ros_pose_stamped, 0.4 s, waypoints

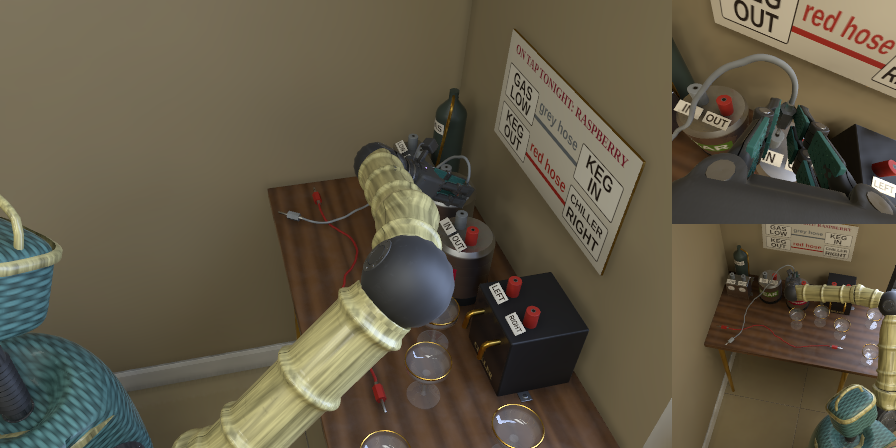R 925 -261 265, 71 -47 -53, -55 -83 0, 21. Base. Camera -120 -683 1139, 61 43 -66, 58 -82 0
pose: {position: {x: 0.9245, y: -0.2605, z: 0.2649}, orientation: {x: 0.837, y: -0.254, z: 0.464, w: 0.139}}
gripper: {position: 0.0205}
base: {forward: 0.0000, left: 0.0000, turn_left: 0.000}

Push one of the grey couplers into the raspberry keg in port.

pose: {position: {x: 0.9269, y: -0.2635, z: 0.2510}, orientation: {x: 0.837, y: -0.254, z: 0.465, w: 0.139}}
gripper: {position: 0.0113}
